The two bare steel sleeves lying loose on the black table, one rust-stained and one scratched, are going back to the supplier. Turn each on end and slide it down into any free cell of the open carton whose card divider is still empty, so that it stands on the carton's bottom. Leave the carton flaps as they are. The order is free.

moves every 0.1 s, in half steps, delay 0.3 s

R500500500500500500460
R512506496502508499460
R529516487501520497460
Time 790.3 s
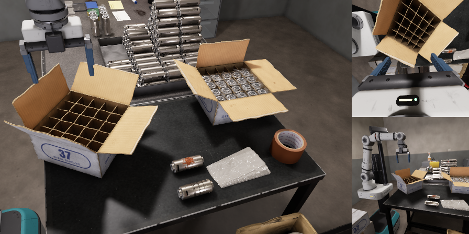C542 R443601389500600500594500533110e356541359

R551528477502530495460
R565534472502534495460
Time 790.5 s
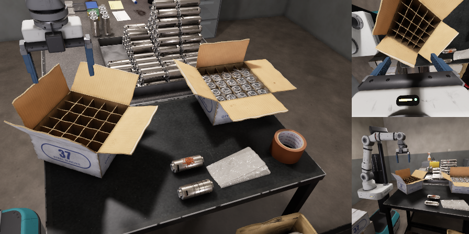C542 R443601389501600500595499533110e356541359

R573538470503538494461
R576538469503538494500
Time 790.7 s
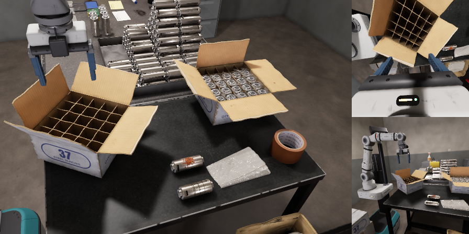C542 R447603388502600501597498524093e357542359

R576538469504538495500
R574538469504538495500
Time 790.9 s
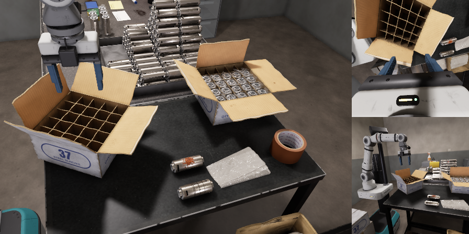C542 R454607385504600501599496511075e362544359

R574542469503538494500
R573542470505538493500
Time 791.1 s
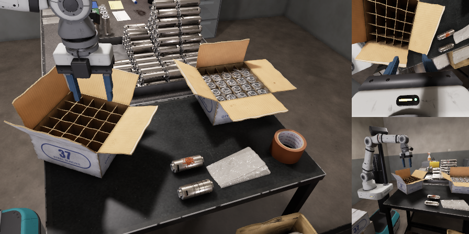C542 R462610382506600502600494497059e368546359

R573544470506538494500
R570546470506538494500
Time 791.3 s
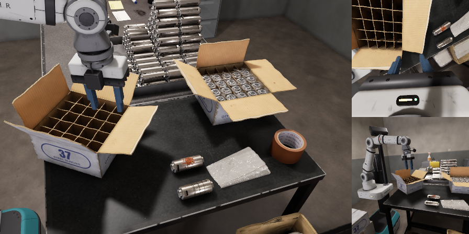C542 R470615379507600503598493483050e374549359

R568550471506538494500
R565554472506538494500
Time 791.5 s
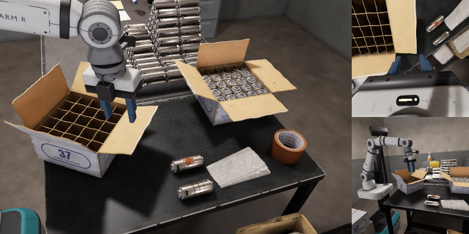C542 R478619376510599504595492469050e380552358

R563558473506538494500
R559560475509538495500
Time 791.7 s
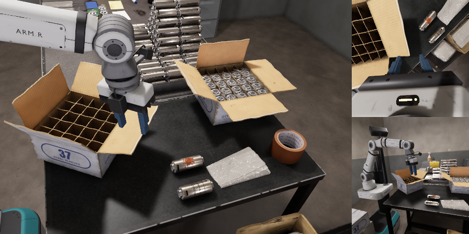C542 R485624373512599504589491456050e386556357

R555562475509538495500
R552568475509538495500
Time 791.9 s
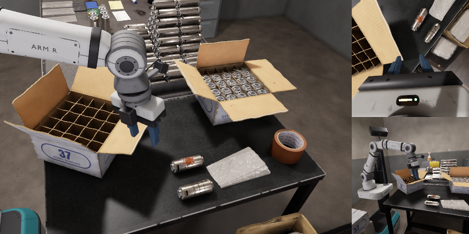C542 R492630370514599505582491444050e391560356

R547572477509536495500
R544572481509536495500
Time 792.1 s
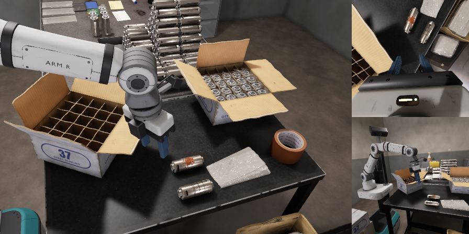C542 R498636367516598506574492433050e397565355

R538568482509536495500
R532560483507534496500
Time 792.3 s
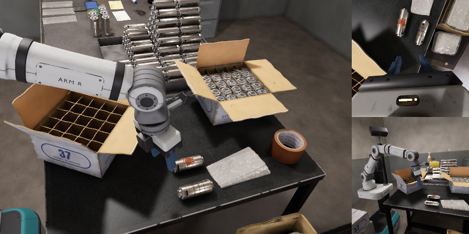C542 R504644365518598507564494423050e401569354

R523548488507530496500
R517538493507524496500
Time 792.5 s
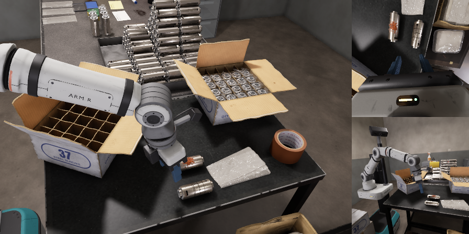C542 R508651363520598508553496415050e405574353

R509522495505516497500
R504510498502508499500
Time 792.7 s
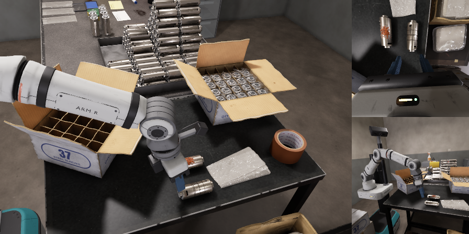C542 R512657361522597508542498409050e408578352

hold
hold
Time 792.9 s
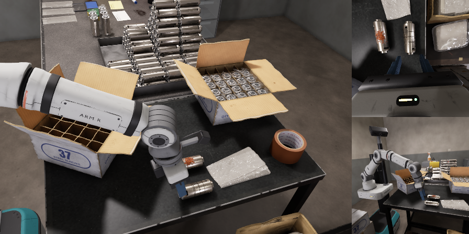C542 R513661361524597508535500406050e410580352

R500502500
R505520504
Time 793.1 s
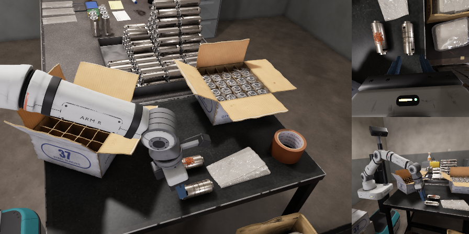C542 R513662360524597508532500405050e410580352

R510540506500500500497
R510548506
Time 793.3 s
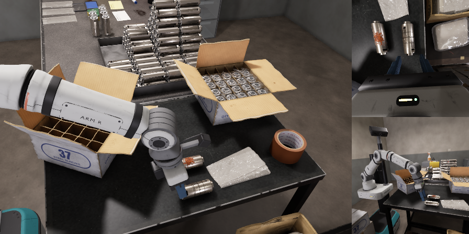C542 R514662361525597508533500405050e410580352

R506542503
R504532503500498500497
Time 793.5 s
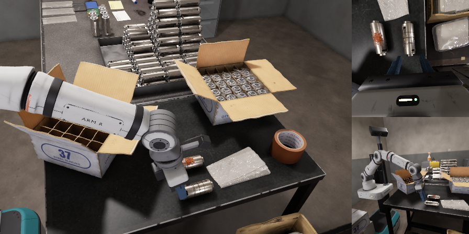C542 R514664361524597508533500405050e411581352

R504524503
R503512501
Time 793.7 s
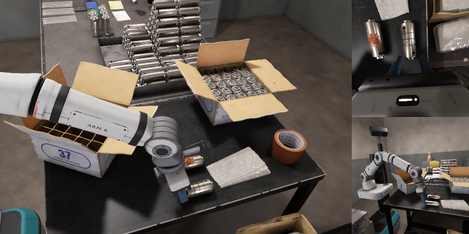C542 R515669361524597508533500405047e413584352

hold
hold
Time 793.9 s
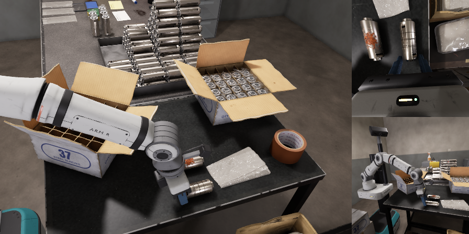C542 R516673362524597508533500406044e414586353

R500500500500500500497
hold
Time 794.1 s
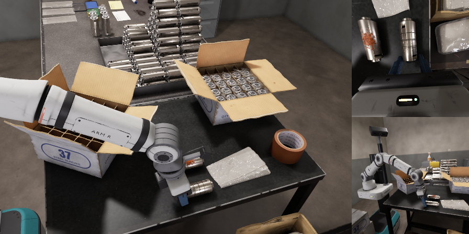C542 R516674362524597508533500406044e414587353

R500500500500500500497
hold
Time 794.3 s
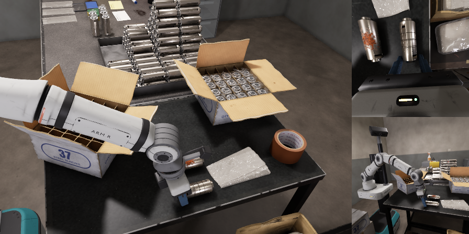C542 R516674362524597508533500406041e414587353

R500500500500500500497
hold
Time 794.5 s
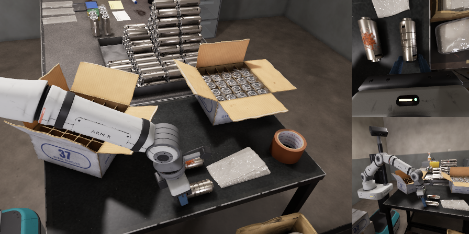C542 R516674362524597508533500406038e414587353

hold
hold
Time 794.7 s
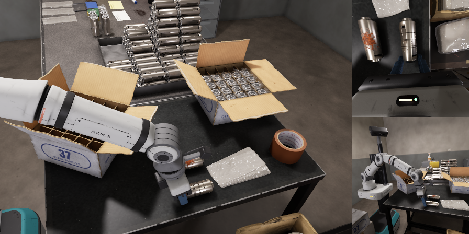C542 R516674362524597508533500406037e414587353

R504474503501500497500
R509446504503498496500
R517428507503498494500
R522430507502498495500
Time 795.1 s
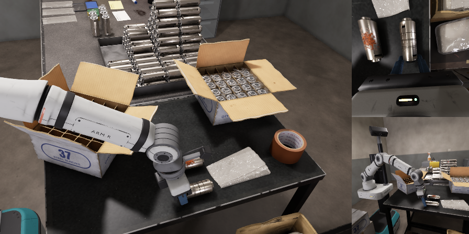C542 R516674362524597508533500406037e414587353

R530436509502498495500
R533438512502498492500
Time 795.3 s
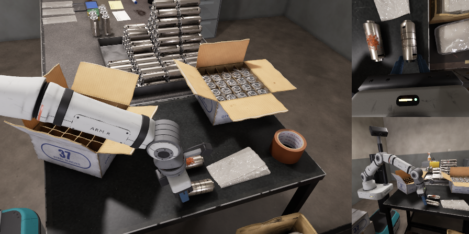C542 R517669362525596509534500406037e413585353

R539448513502498492500
R539454513503498494500
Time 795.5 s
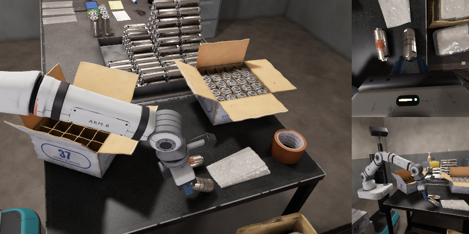C542 R519662363527596510535500406037e413585353

R527474508503498496500
R511488503
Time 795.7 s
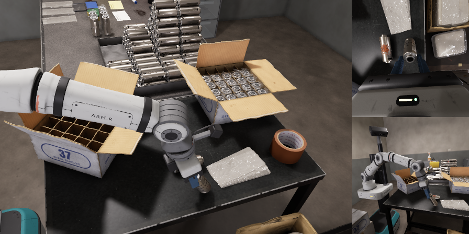C542 R522655364529595511535500406037e414586353

hold
R500496500499500498500
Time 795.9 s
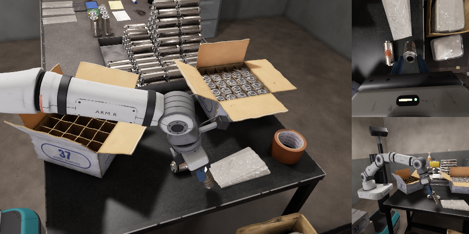C542 R526651366531594512536500407037e416590353

hold
hold
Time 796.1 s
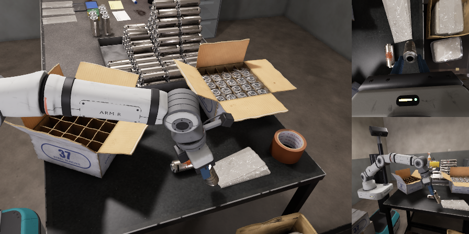C542 R528650366531594513536501407037e417592353

R482476509499496503490
R464454517494492506490
